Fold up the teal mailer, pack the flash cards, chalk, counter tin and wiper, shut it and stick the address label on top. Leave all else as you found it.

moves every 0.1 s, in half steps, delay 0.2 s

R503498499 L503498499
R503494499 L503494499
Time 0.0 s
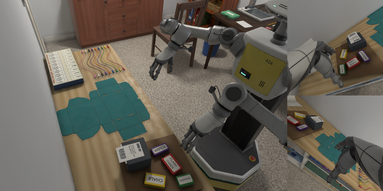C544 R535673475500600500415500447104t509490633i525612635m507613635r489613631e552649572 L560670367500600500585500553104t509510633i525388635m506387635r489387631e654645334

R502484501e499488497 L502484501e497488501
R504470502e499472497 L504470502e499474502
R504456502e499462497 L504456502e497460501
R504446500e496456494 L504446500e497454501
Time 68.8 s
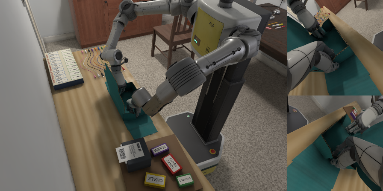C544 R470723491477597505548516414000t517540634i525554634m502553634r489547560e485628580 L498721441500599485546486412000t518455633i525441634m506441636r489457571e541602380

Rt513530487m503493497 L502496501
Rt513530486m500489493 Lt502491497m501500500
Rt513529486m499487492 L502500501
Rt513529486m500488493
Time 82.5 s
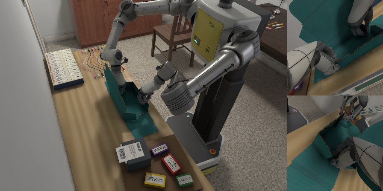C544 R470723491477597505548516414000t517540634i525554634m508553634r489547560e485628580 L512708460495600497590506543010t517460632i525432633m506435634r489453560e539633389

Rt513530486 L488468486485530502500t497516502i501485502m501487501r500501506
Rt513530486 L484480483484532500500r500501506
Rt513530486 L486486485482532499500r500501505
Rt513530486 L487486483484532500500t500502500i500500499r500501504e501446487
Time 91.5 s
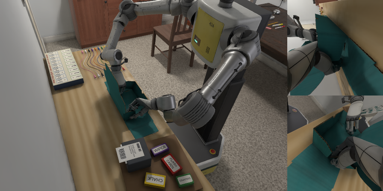C544 R470723491477597505548516414000t517540634i525554634m508553634r489547560e485628580 L492720439425554461545499411013t516464634i525435635m507435636r489457571e554634372

Rt513531486 L502508497500508512500t500499501e516520493
Rt513530486m500489494 L502510497498506511500
Rt513531486 L503510495t500497500
Rt513531486m499488493
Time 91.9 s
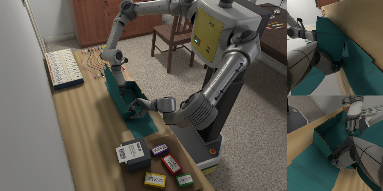C544 R470723491477597505548516414000t517540634i525554634m506553634r489547560e485628580 L491720439423553465542501409015t516466635i525435635m507435636r489457571e556635371

Rt513531486m497486491 Lt501496499
Rt513531486 L504504498497504510500
Rt513531486m498486492 L505496499496500507500
Rt513531486 L507492500495498509500t501497500
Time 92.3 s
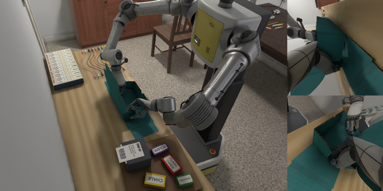C544 R470723491477597505548516414000t517540634i525554634m507553634r489547560e485628580 L492720439424554464542500409013t516464635i525435635m507435636r489457571e556634371

Rt513531485m498487492 L511494504496500511500
Rt513531486m499488493 L513500506497502510500
Rt513531486 L511506504
Rt513531486m498486492 L508514502497502505500t500500499
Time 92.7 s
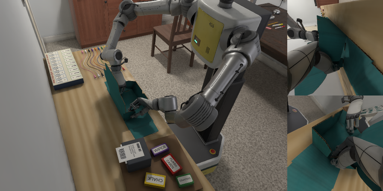C544 R470723491477597505548516414000t517540634i525554634m507553634r489547560e485628580 L493719440423551462544500410011t516462635i525435635m507435636r489457571e556635371

Rt513531486m497485491 L506518501
Rt513531486m498486492 L503520499
Rt513531486m499488493 L498520496
Rt513531486 L494520494
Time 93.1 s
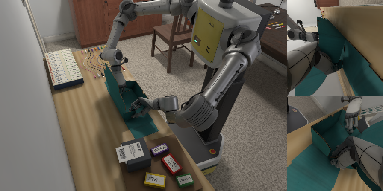C544 R470723491476597505548516414000t517540634i525554634m506553634r489547560e485628580 L494719440423552463544499410012t516463634i525435635m507435636r489457571e556636371

Rt513531486 L492518493t500499500
Rt513531486m497485491 L491516492t500500501
Rt513531486 L489514491
Rt513531486 L489514491e498522511
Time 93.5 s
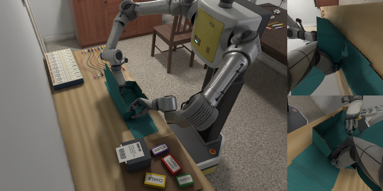C544 R470723491477597505548516414000t517540634i525554634m509553634r489547560e485628580 L493720440425554463544499410012t516463634i525435635m507435636r489457571e556635371

Rt513531485m499487492 L491512492e498520511
Rt513531486m499488493 L492512493e501524510
Rt513531485m500489493 Lt500499499e503524507
Rt513531485m501490494
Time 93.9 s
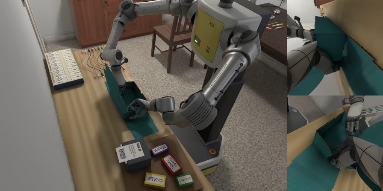C544 R470723491477597505548516414000t517540634i525554634m505553634r489547560e485628580 L490721439424554463544499410013t516464635i525435635m507435636r489457571e555635371

Rt513531486m501491495 L504510498t500499499
Rt513530486
Rt513530486m498486492 Lt500499500
Rt513530486m500489494 L501508498493502515500
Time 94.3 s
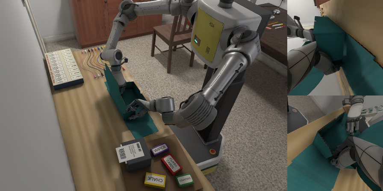C544 R470723491477597505548516414000t517540634i525554634m506554634r489547560e485628580 L490721438424553462544499410012t516463634i525435635m507435636r489457571e555635371

Rt513530486 L499508497
Rt513530486m500489494 L499508497
Rt513530486m498487492 L498506496496502514500
Rt513530486m497486491 L498506496495502516500
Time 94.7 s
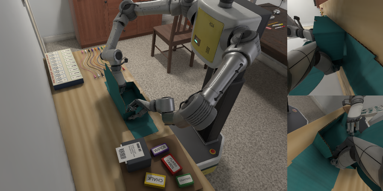C544 R470723491477597505548516414000t517540634i525554634m508553634r489547560e485628580 L489720438423552462544499410012t516463634i525435635m507435636r489457571e555635372

Rt513530486m496485490 L499506497
Rt513530486m497485491 L501506498
Rt513530486m498486492
Rt513531486m499487493
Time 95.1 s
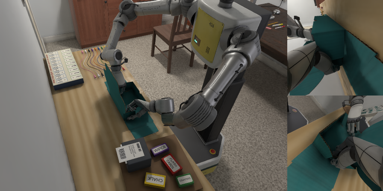C544 R470723491477597505548516414000t517540634i525554634m507553634r489547560e485628580 L488720438422550462544500410012t516463634i525435635m507435636r489457571e556636372

Rt513530486m499488493
Rt513530486m500490494 Lt500501501i500501501m500503500
Rt513530486m500489494 Li500504501m500505500
Rt513530486m499487493 Li500505500m500506500
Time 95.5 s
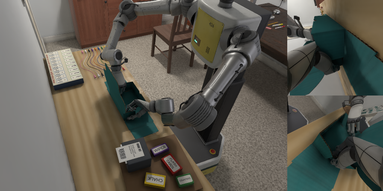C544 R470723491477597505548516414000t517540634i525554634m507553634r489547560e485628580 L488720438422549462544500410012t516464634i525435635m507436636r489457571e556636372

Rt513530486m501490495 Lt500499499i500507499m500506499
Rt513530486 Lt500499499i500507499m500506499
Rt513530486m500489493 Lt501491498i500503499m500502499
Rt513530486m497485491 Lt502481494i498505497m499506496r500500497
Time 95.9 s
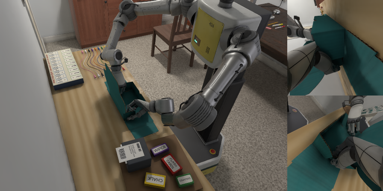C544 R470723491477597505548516414000t517540634i525554634m508553634r489547560e485628580 L488720438422549462544500410006t516465634i526443635m507443635r489457571e556636372

Rt513530486 Lt503472489i497509495m499509494
Rt513530486m497486491 Lt503474489i497511495m499512493r500500497
Rt513530486m498487492 Lt502476490i498512495r500500497
Rt513530486 Lt502477490r500500497
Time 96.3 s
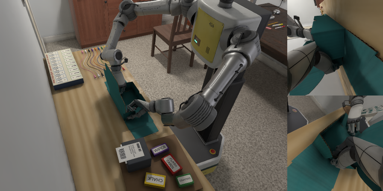C544 R470723491477597505548516414000t517540634i525554634m507553634r489547560e485628580 L488720437422549462544500410000t517458633i524444634m508444634r489457568e556636372

Rt513530486m498486492 Lt502476490r500500497
Rt513530486m497486491 Lt502476490i497511495r500499497
Rt513530486m498486492 L507508500t502476490r500499497
Rt513530486m499488493 L507512500t502476490r500499497
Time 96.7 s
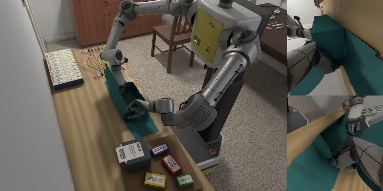C544 R470723491477597505548516414000t517540634i525554634m507553634r489547560e485628580 L488720438422549462544500410000t517458633i526445634m509444634r489456565e556636372

Rt513530486 L509518501t502476490m496512493
Rt513530486m500489494 L509522501t503475488i498510495m496510494r500499498
Rt513530486m500490494 L511524502t503475488
Rt513530486m500489494 Lt503475488r500499499
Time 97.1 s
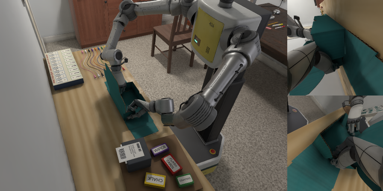C544 R470723491477597505548516414000t517540634i525554634m505553634r489547560e485628580 L488720438422549462544500410000t517458633i525444634m507444634r489455562e556636372

Rt513530486m500488493 Lt503475489m500511494r500499499
Rt513530486m501490494 Lt503475489
Rt513530486m499488493 L510522499494500510500t503475489
Rt513530486m501490495 Lt503475489
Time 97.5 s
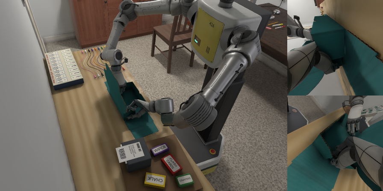C544 R470723491477597505548516414000t517540634i525554634m504553634r489547560e485628580 L488720438422550462544500410000t517458633i525444634m507444634r489454560e556636372

Rt513531486m496484490 Lt503475489
Rt513531486 Lt503475489
R501508503t509519493i499496498m498491494 Lt503475489
R501504503t502503499i500499500m501498499 Lt503475489
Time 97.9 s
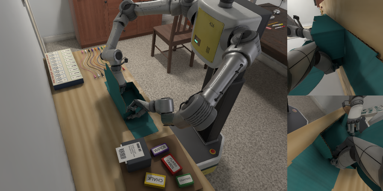C544 R470723491477597505548516414000t517540634i525553634m507553634r489547560e485628580 L488720438422550462544500410000t517458633i525445634m508444634r489454560e556636372

R501500503t500500499i500501500m501501500 Lt503475489
R501496503t500500499i500501500 Lt503475489
R502494501t500501500i500502500m501501500 Lt503475489
R502490501t500501500m501501500 Lt503475489
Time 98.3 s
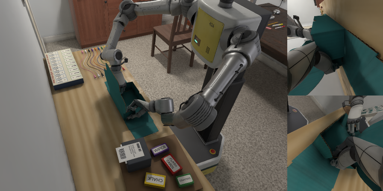C544 R470723491477597506548517414001t516537634i525555634m508555634r489547560e485628580 L488720438422550462544500410000t517458633i525444634m508444634r489454560e556636372

R502490501t500497500i500504500m501504500 Lt503475489
Rt499493500i501510501m501512500r500498504 Lt503475489m498510495
R501498498t499491499i500513501m500515500r500499505 Lt503475489
Rt498491500i500514501m499514501r500499506 Lt503475489
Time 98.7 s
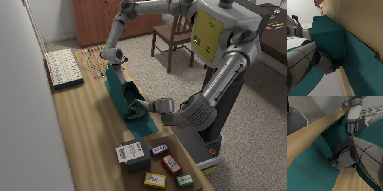C544 R470721491476597506548517414009t516535634i526560634m509560634r489547561e484627581 L488721438423551462544500410000t517458633i526444634m507444633r489454560e556636372

Rt498491500i500512501m498511501r500499506 Lt503475489
Rt498490500i500512500m498510500 Lt503475489
Rt499493500i500508500m499507500r500498504 Lt503475489
R501500498t500497500i500506500 Lt503475489
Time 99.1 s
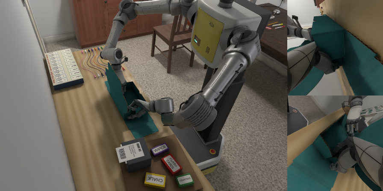C544 R470721491477597506548517414034t514525634i526574635m508575635r489545568e484627581 L488721438423551462544500410000t517458633i526444634m506444634r489454560e556636372

R502500497i500504500 Lt503475489
Lt503475489
Ri500503500 Lt503475489
Ri500502501 Lt503475489
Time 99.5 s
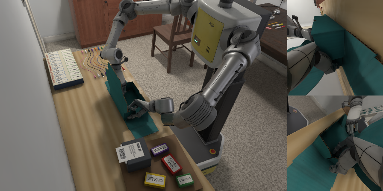C544 R470721491477597506548517414045t514520634i526581635m507581635r489543571e484627580 L488721438423551462544500410000t517458633i526444634m506444634r489454560e556636372

Lt503475489
R509492505491506495500 Lt503475489
R520482514482512487500 Lt503475489
R526478523482514484500i500499500 Lt503475489
R533480522484510488500i500498499 Lt503475489
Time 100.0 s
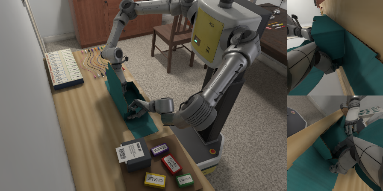C544 R472719492481598501545509411046t514520634i526583636m507581635r489543571e486628586 L488721438423551462544500410000t517458633i526444634m506444633r489454560e556636372

R535486507490506494500 Lt503475489
R534490490i500499500 Lt503475489
R526494476 Lt503475489
R521496469501500498500 Lt503475489
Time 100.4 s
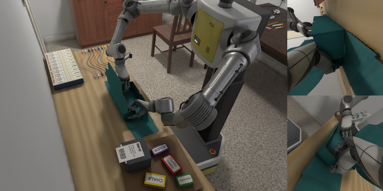C544 R479716494486599494541500409045t514520634i525581635m507581635r489543571e490629593 L488721438423551462544500410000t517458633i526444634m506444633r489454560e556636372

R503482490 Lt503475489
R487462522 Lt503475489
R479436534 Lt503475489
R480418530498502499500 Lt503475489
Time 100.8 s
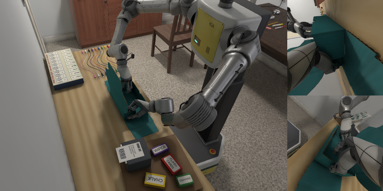C544 R480712492487599494540500409045t514520634i525581636m507581635r489543571e489626592 L488721438423551462544500410000t517458633i526444634m506444633r489454560e556636372

R471430536491506492500 Lt503475489
R462462552482512487500 Lt503475489
R455492564477516484500 Lt503475489
R454508568475518483500 Lt503475489
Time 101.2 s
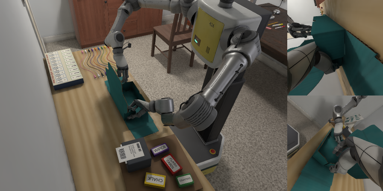C544 R475699499490599490538494407045t514520634i525581636m507581635r489543571e492620600 L488721438423551462544500410000t517458633i526444634m506444633r489454560e556636372

R454516568474518482500 Lt503475489
R455518566475518483500 L508520498t503475489
R458532561478518487500 Lt503475489e499528513
R463552553481516489500 Lt503475489
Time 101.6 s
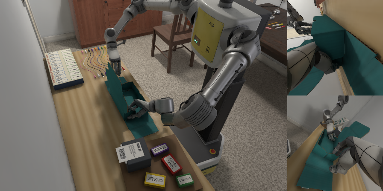C544 R465700515502595470522471407045t514520634i525581636m507581635r489543571e505632615 L488721438423551462544500410000t517458633i526444634m506444633r489454560e556636372

R478572536486510492500 Lt503475489
R491580515 Lt503475489
R498558503 Lt503475489
R502524501 Lt503475489
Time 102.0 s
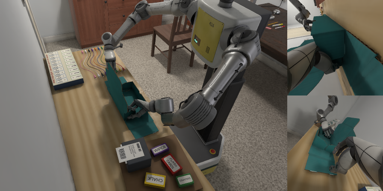C544 R459713522505592460513460409045t514520634i525581636m507581635r489543571e510644615 L488721438423551462544500410000t517458633i526444634m506444633r489454560e555636372

R503504499 Lt503475489
Lt503475489
Lt503475489
R500506496 Lt503475489
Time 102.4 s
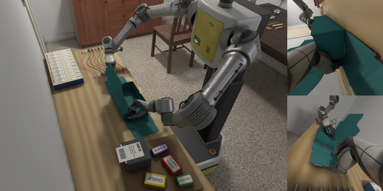C544 R459716522505592461513460409045t514520634i525581636m507581635r489543571e510646614 L488721438423551462544500410000t517458633i526444634m506444633r489454560e555636372

R501514494 Lt503475489
R503520495 Lt503475489
R503520495 Lt503475489
R504512489 Lt503475489
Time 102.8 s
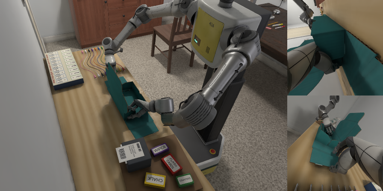C544 R459718522505592461513460409045t514520634i525581636m507581635r489543571e510647613 L488721438423551462544500410000t517458633i526444634m506445633r489454560e555636372

R508504484 Lt503475489
R510502480 Lt503475489
R512502479 Lt503475489
R510504483t501505500 Lt503475489
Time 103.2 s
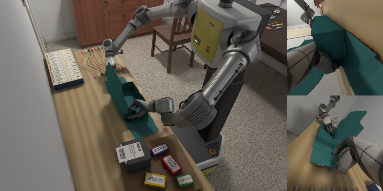C544 R460720520505592461513461409049t513516634i525581636m507581635r489543571e510649612 L488721438423551462544499410000t517458633i526444634m506444633r489454560e555636372

Rt501505500 Lt503475489
Rt501507500 Lt503475489
Rt501508500 Lt503475489
R504502493t502509500 Lt503475489
R504496493t502510500 Lt503475489
R504490493t502511499 Lt503475489
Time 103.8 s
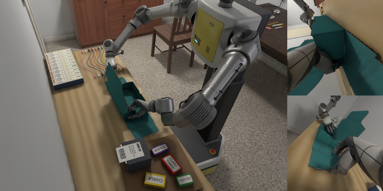C544 R461720518504592462513462409049t513516634i525581636m507581635r489543571e509648612 L488721438423551462544499410000t517458633i526444634m506445633r489454560e555636372

R504484493t502512499 Lt503475489
R505476491498500499500t502514498 Lt503475489
R507470488t503515498 Lt503475489
R510466483 Lt503475489
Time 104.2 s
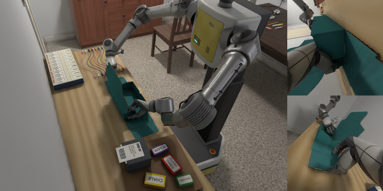C544 R461717518504592462513461409050t513515635i525581636m507581635r489543571e509647613 L488721438423551462544499410000t517458633i526444634m506445633r489454560e555636372

R511464478t503517498 Lt503475489
R514464473t503518498 Lt503475489
R516466470t503519497 Lt503475489
R519472465 Lt503475489
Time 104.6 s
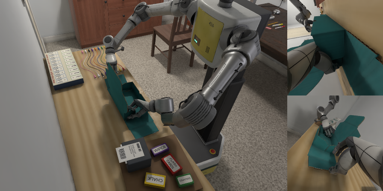C544 R462710516504592462513462408049t513515634i525581636m507581635r489543571e508642614 L488721438423551462544499410000t517458633i526444634m506445634r489454560e555636372

R520476459t503518497 Lt503475489
R521486454t503515498 Lt503475489
R518490459t500500501 Lt503475489
R504478493t498489502 Lt503475489
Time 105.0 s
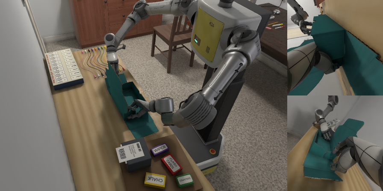C544 R466705508505592462513461409031t516534632i525581636m507581635r489543571e506640613 L488721438423551462544500410000t517458633i526444634m506444634r489454560e555636372

R490468529t498487502 Lt503475489
R477488554 Lt503475489
R470520561t499496500 Lt503475489
R473546556 Lt503475489
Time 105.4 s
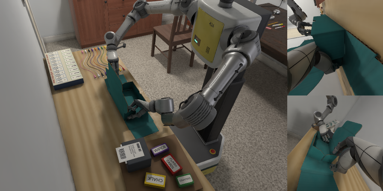C544 R464701512505592461513461409043t514522634i525581636m507581635r489543571e507637615 L488721438423551462544500410000t517458633i526444634m506445634r489454560e555636372

R478560545t500499500 Lt503475489
R489570526 Lt503475489
R498572508 Lt503475489
R508544484 Lt503475489
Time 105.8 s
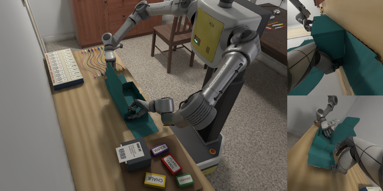C544 R459713522505592460513460409044t514521634i525581636m507581635r489543571e510644615 L488721438423551462544500410000t517458633i526444634m506445634r489454560e555636372

R518504462 Lt503475489
R521468457 Lt503475489
R517448464 Lt503475489
R515442467 Lt503475489
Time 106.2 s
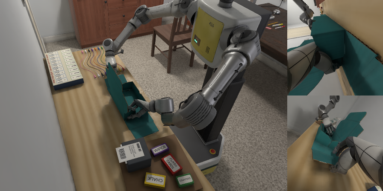C544 R461718517505592461513460409045t514520634i525581636m507581635r489543571e509648612 L488721438423551462544500410000t517458633i526444634m506445633r489454560e555636372

R516442465 Lt503475489
R519444460 Lt503475489
R520448459 Lt503475489
R523454453 Lt503475489
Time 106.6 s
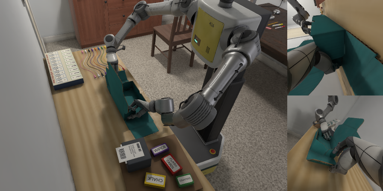C544 R465706510505592461513461409046t513519634i525581636m507581635r489543571e507641614 L488721438422551462544500410000t517458633i526444634m506445633r489454560e555636372

R526460450t501503500 Lt503475489
R526466446t501504500 Lt503475489
R528472442t501505500 Lt503475489
R530480439t501506500 Lt503474489
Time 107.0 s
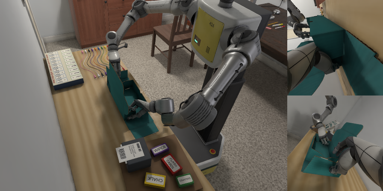C544 R469696501505592461513461409048t513517634i525581636m507581635r489543571e504636612 L488721438422550462544500410000t517458633i526444634m506446633r489454560e555636372

R531488437t501507500 Lt503474489
R530500439t501506500 Lt503474489
R529508440t500500499 Lt503474489
R525520447t500498500 Lt503474489
